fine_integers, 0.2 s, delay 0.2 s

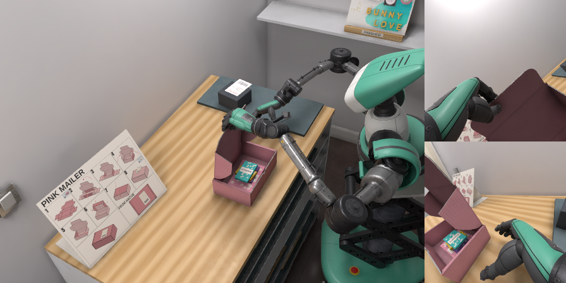R 539 -66 949, 5 77 -64, 100 -7 0, 93, tips 15 -7 124, 21 101 125, 4 100 125, -12 101 122, -27 98 105. L 628 145 1147, 58 -24 -78, -66 42 -63, 0, tips 16 -41 123, 20 -54 125, 5 -52 124, -12 -49 121, -28 -51 109. Base. Camera 391 1278 2173, 19 -70 -69, -98 -19 -8
53872,-6576,94875,-17659,-16504,-8271,9265,1472,-685,12423,2114,10115,12541,363,10045,12504,-1219,10137,12171,-2747,9841,10540,62833,14496,114741,-13084,22816,-7429,0,1604,-4108,12319,2044,-5393,12544,476,-5157,12449,-1235,-4942,12142,-2760,-5081,10940,0,0,0

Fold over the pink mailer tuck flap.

53860,-6570,94885,-17665,-16504,-8271,9228,1477,-681,12426,2109,10110,12543,366,10064,12503,-1217,10156,12167,-2806,10018,10413,61368,15152,114023,-11821,20553,-10027,0,1934,-7405,10426,1966,-3182,11448,469,-4216,11959,-1149,-4385,11849,-2567,-4786,10842,-1,-2,-2
